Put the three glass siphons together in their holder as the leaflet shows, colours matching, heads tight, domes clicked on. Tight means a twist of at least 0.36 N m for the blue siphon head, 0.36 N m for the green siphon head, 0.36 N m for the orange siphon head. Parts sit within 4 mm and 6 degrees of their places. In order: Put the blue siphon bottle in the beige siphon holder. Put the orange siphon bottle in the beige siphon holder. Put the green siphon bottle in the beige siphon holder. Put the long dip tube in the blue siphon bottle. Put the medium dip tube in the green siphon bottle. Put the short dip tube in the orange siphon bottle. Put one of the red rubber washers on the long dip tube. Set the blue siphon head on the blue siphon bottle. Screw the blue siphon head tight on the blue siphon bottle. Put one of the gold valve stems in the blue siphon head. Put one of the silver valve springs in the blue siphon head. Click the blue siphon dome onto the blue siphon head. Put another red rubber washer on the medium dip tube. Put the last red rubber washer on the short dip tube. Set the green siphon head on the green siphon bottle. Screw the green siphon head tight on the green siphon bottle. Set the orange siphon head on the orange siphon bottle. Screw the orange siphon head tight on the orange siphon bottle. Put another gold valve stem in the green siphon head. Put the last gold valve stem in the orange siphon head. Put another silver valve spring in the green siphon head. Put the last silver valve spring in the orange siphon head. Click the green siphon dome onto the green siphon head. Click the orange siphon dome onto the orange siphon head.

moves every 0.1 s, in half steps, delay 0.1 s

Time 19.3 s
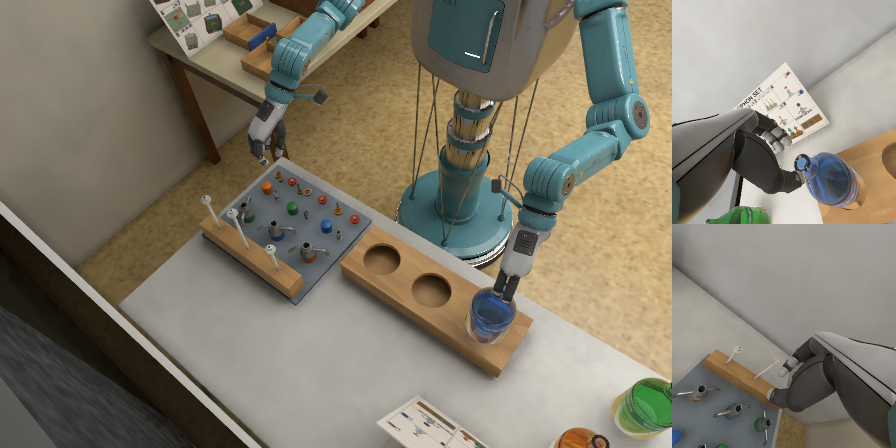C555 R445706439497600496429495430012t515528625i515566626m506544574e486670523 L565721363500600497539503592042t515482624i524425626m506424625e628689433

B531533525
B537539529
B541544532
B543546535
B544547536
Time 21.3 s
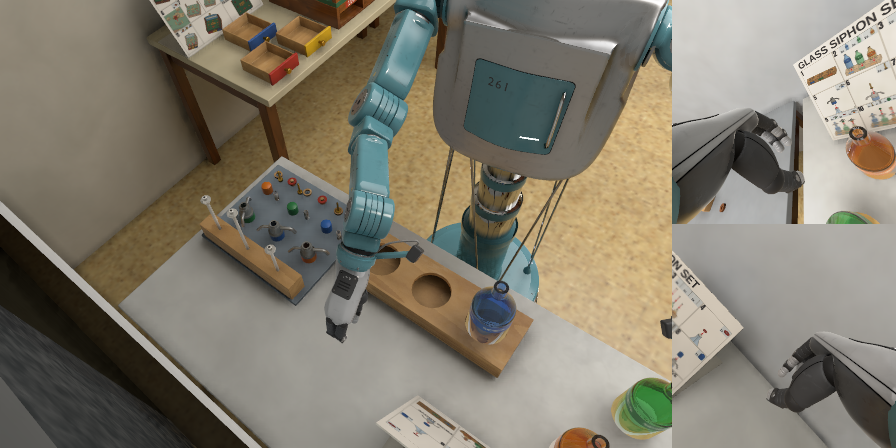C555 R488706337498600496449495414012t515528625i515566626m506544574e505670432 L624722295500600497514503599042t515482624i524425626m506424625e664689381

R477506528 L470516501
R459512547500506500500 L447526501
R446514565500508500500 L429532503502502501500
R438516576500510500500 L419536503
R434516581500512500500 L416536503
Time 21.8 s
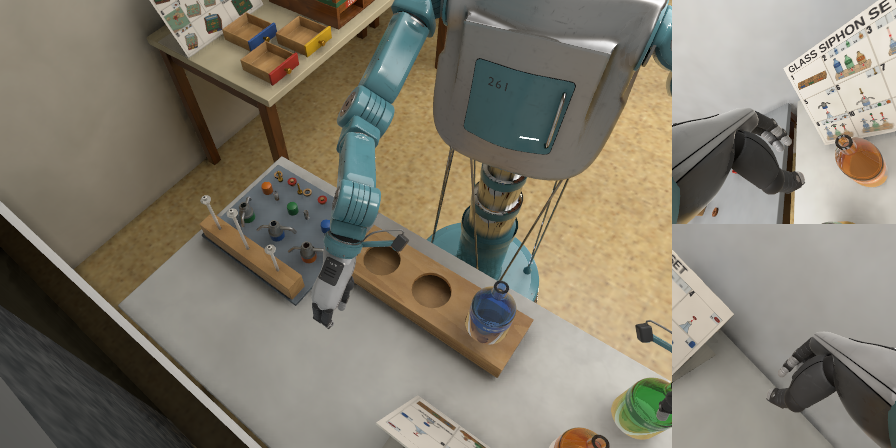C555 R478709348497600496445495416012t515528625i515566626m506544574e494680443 L612728295500600498514502599044t515482624i524424626m506423625e654692380

R433514580501516498500 L426532503
R433514582501516498500 L443526501
R433514582500516500500 L467522501500502500500
R433514582502518501500 L486518502
R434512581503518500500e465512566 L497512500
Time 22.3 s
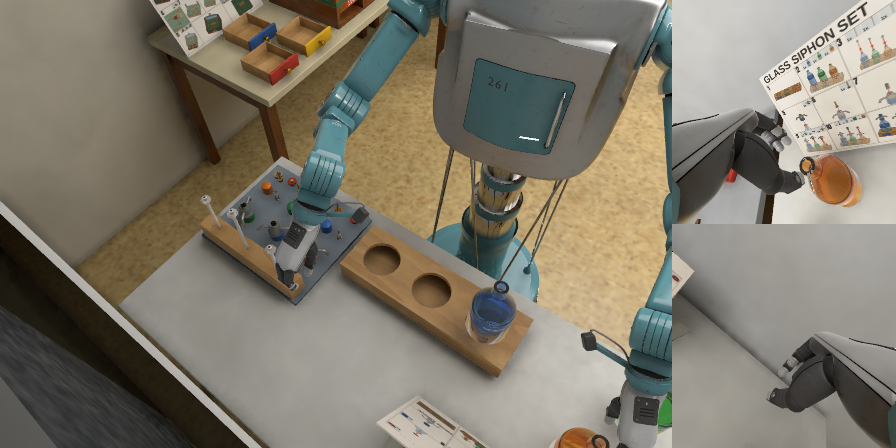C555 R459713371496600496433494426012t515528625i515566626m506544574e484689461 L597736296500600498515502599044t515482624i524424626m506423625e644694379

R434512581500518500500
R431512581500518500500
R431512581500518500500
R433510582501518498500
R433510582501518498500
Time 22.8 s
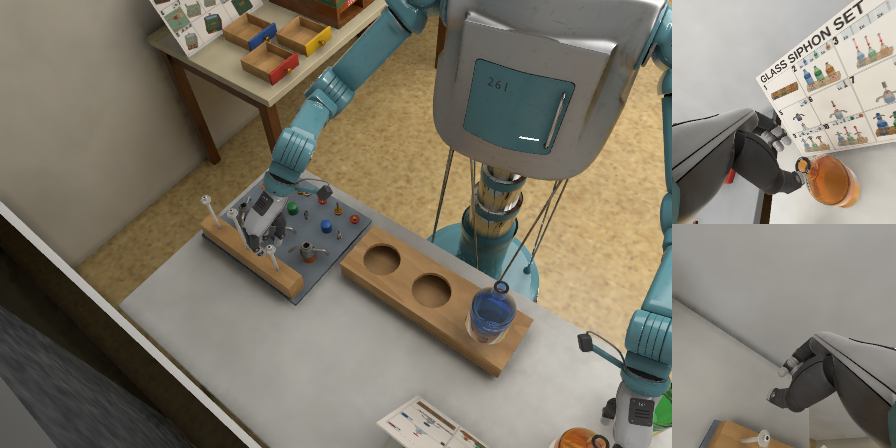C555 R441716393496600496422495438012t515528625i515566626m506544574e477691478 L597736296500600498515502599044t515482624i524424626m506423625e644694379

R433510582502516501500
R433510582502514501500
R433510582500514500500
R433508580500514500500
R442508569500510500500e488484551
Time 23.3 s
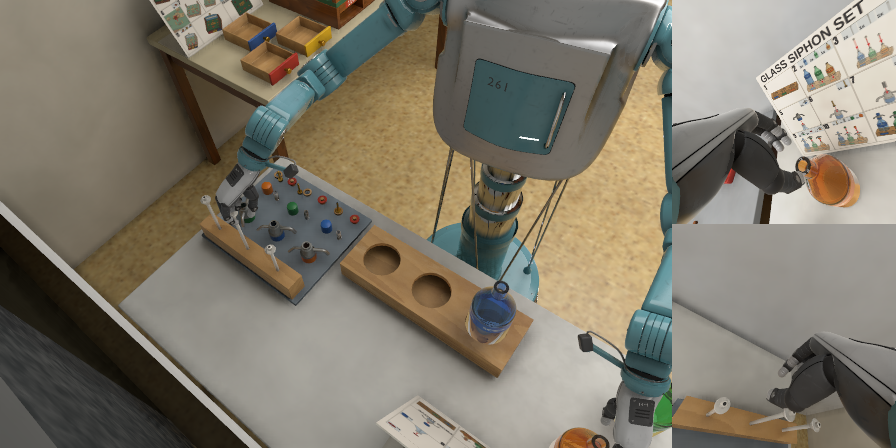C555 R423718414496600497414495449012t515528625i515566626m506544574e473689494 L597736296500600498515502599044t515482624i524424626m506423625e644694379

R456506554500506500500
R473508534500504500500
R485510517
R495508506
R499504502
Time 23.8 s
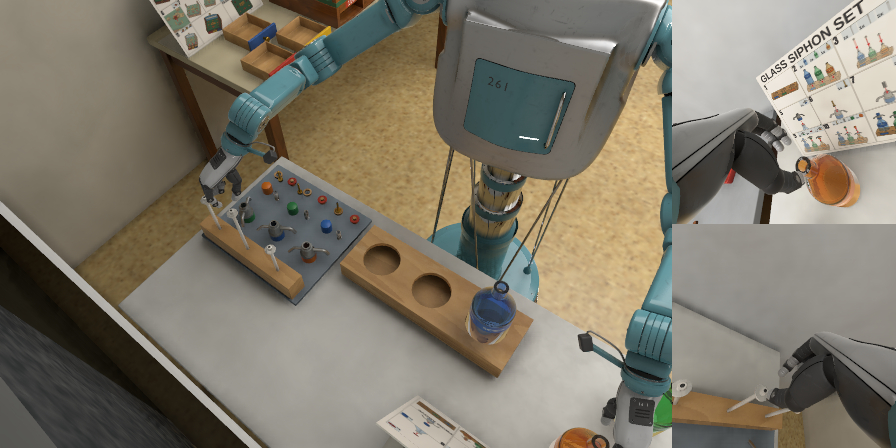C555 R416720422496600497413495452012t515528625i515566626m506544574e471687500 L597736296500600498515502599044t515482624i524424626m506423625e644694380

hold
hold
hold
L500512500
L500526500
L500536500502498501500
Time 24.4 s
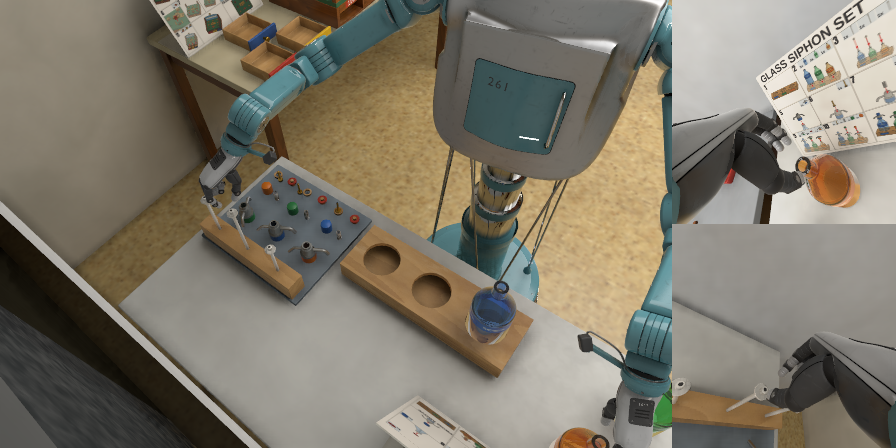C555 R416720422496600497413495452012t515528625i515566626m506544574e471687500 L597739296500600498515502599044t515482624i524424626m506423625e643694380

L500540500
L500538500
L500534500
L500524500
L500518500
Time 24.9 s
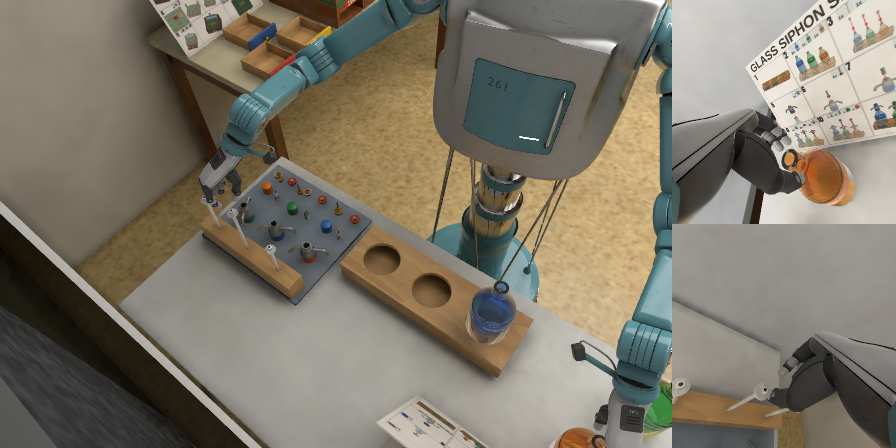C555 R416720422496600497413495452012t515528625i515566626m506544574e471687500 L597748296500600499514501599044t515482624i524424626m506423625e641696381

hold
hold
hold
L500500500t500495500i500506500m500505500
hold
Lt500495500i500506500m500505500
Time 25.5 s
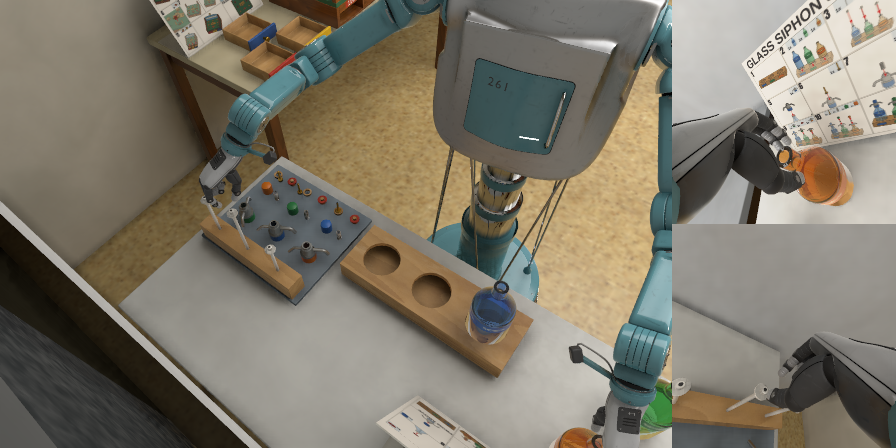C555 R416720422496600497413495452012t515528625i515566626m506544574e471687500 L597749296500600499514501599039t515480624i524427626m506426625e641696381

Lt500496500i500506500m500505500
Lt500496500i500506500m500505500
Lt500496500i500506500m500505500
Lt500496500i500506500m500505500
Lt500501500i500502500m500505500
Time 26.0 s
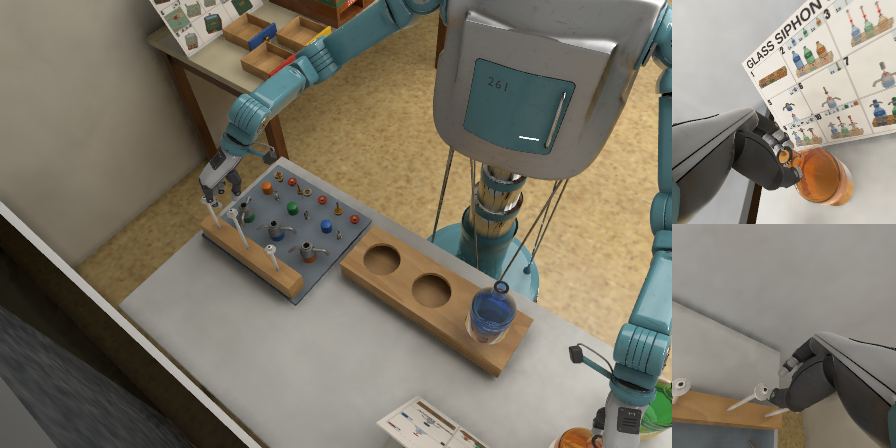C555 R416720422496600497413495452012t515528625i515566626m506544574e471687500 L597749296500600499514501599025t515475624i524436626m506434626e641696381

Lt500499500i499503499m500501500
Lt501489498i499507498m500504498
Lt502479494i498511496m500508496
Lt502477493i498513496m499510496
Lt502476493i498514496m499511496
Lt501477493
hold
Li497514495
Lt502475491i497515494m500511495
Lt502474491
Li497515495
L500498500
L500488500
L500476500
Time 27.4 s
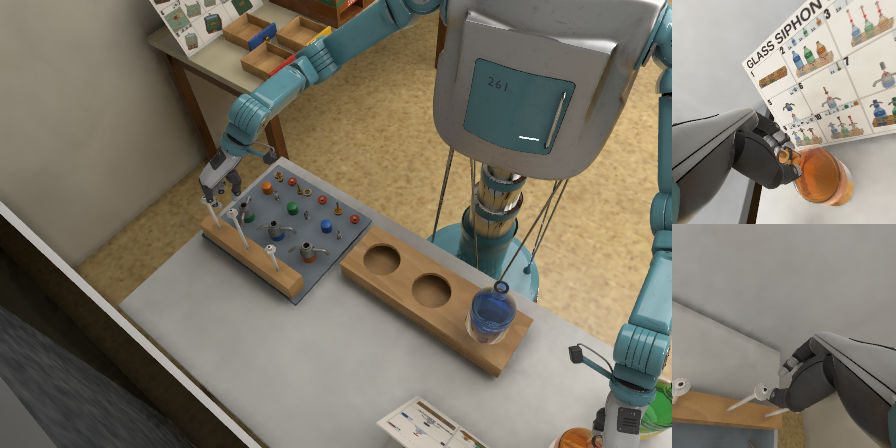C555 R416720422496600497413495452012t515528625i515566626m506544574e471687500 L597749296500600499514501599021t516473624i524437626m506436625e641696381

L498462499
L494458501
L489460505
L484468508499502502500
L474474516499506502500
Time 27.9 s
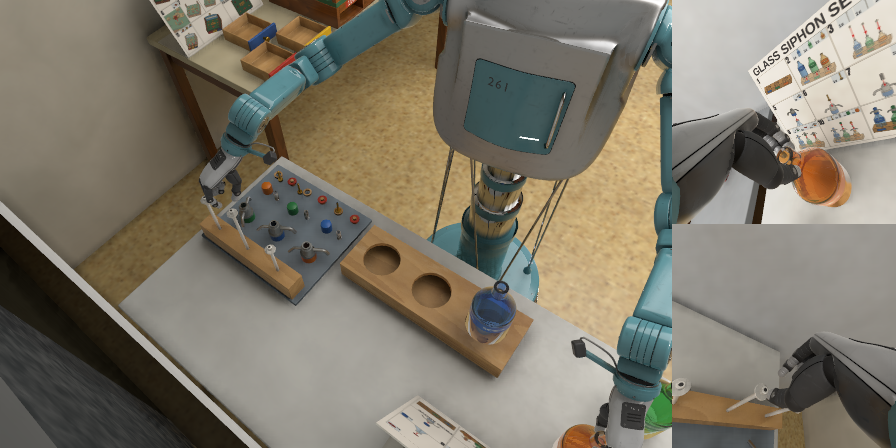C555 R416720422496600497413495452012t515528625i515566626m506544574e471687500 L595741296499600499515501599021t515473624i524437626m506436625e642695381

L462478525500508500500
L450478535500510500500
L440476545500512500500
L430476556500516500500
L425476562500518500500e481506506
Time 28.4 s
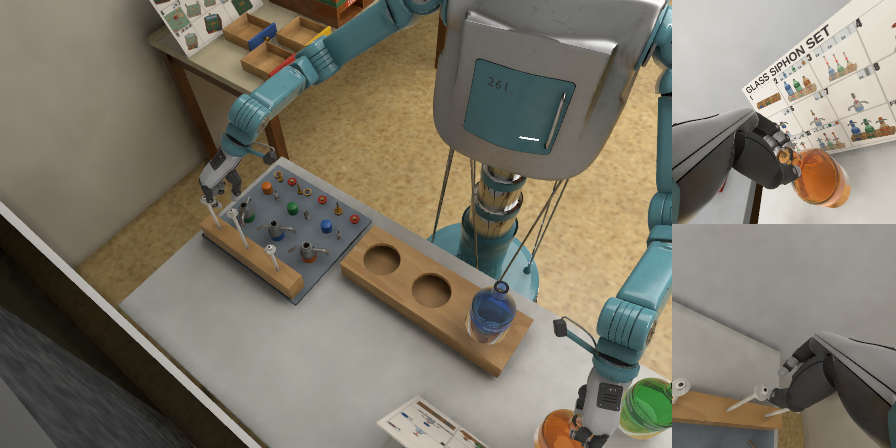C555 R416720422496600497413495452012t515528625i515566626m506544574e471687500 L581736306499600498525502597021t515473624i524437626m506436625e639697383

L419476567501522498500e478506506
L420474570500524500500e474506506
L420476573500524500500e471508509
L422478574500526500500e470506511
L422480577502528501500e469504509
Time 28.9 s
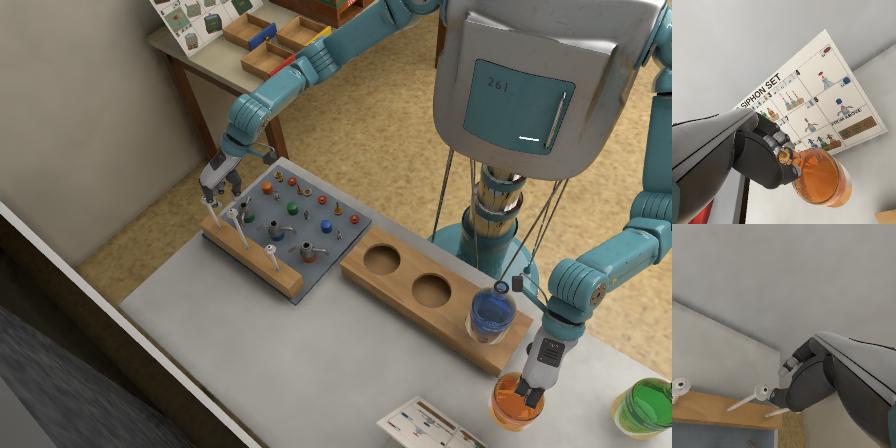C555 R416720422496600497413495452012t515528625i515566626m506544574e471687500 L562731323499600498542502591021t515473624i524437626m506436625e632699385

L427480578502528501500
L430480580500528500500
L429482584500530500500
L431482586500530500500e470494503
L432484587502530501500e474488496
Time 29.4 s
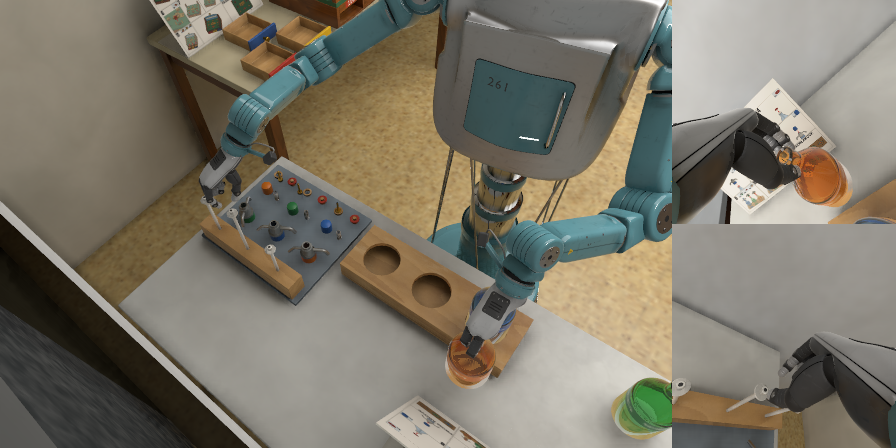C555 R416720422496600497413495452012t515528625i515566626m506544574e471687500 L543727344499600498565502576021t515473624i524437626m506436625e624700388

L435484586502528501500e468490499
L437486588500528500500e461496509
L438486589500528500500e458498517
L440488590502528501500e459498520
L443492592502528501500e458498521
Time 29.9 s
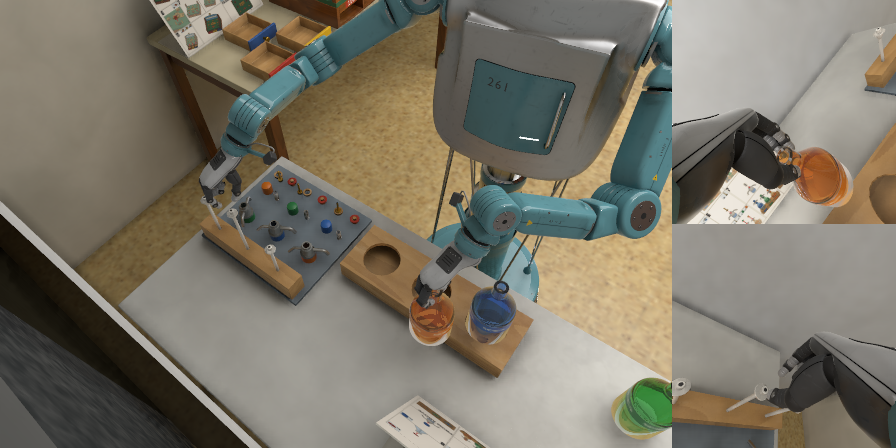C555 R416720422496600497413495452012t515528625i515566626m506544574e471687500 L524724369498600499583502555021t515473624i524437626m506436625e614699390

L445494596500526500500e458498524
L447494600500524500500e458498524
L452496601500524500500e461484509
L457500597500522500500e466472493
R500498500 L462502591502518501500e468462487
